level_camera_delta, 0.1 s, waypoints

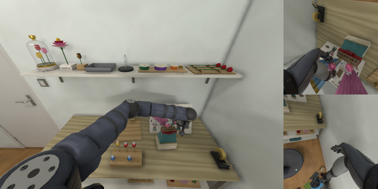R 472 402 -71, -32 91 -28, 69 42 59, 96, tips 15 -12 123, 21 106 124, 4 106 125, -13 107 122, -28 104 102. L 251 535 489, -39 60 70, -81 -58 5, 26, tips 15 -25 124, 24 -65 125, 6 -67 125, -10 -43 56, -22 -42 51. Base. Head 34 32. Camera 845, 0 52 85, 100 0 0

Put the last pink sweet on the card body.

R500500500t500500500 L499506501497501504485t501485497i499507498m500508497r500500500l501501500 B500500500 E499500
